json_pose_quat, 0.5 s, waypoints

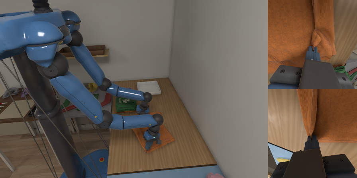R 472 -182 28, -28 -9 -96, 91 29 -29, 3. L 463 90 30, -27 6 -96, -94 18 28, 3. Camera 326 -835 895, 10 84 -53, 99 -14 -5
{"right": {"position": [0.472, -0.182, 0.028], "rotation": [0.086, -0.585, -0.797, 0.121], "gripper": 0.003}, "left": {"position": [0.463, 0.090, 0.030], "rotation": [0.086, 0.631, -0.763, -0.111], "gripper": 0.003}}

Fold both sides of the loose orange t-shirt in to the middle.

{"right": {"gripper": 0.018}, "left": {"gripper": 0.018}}
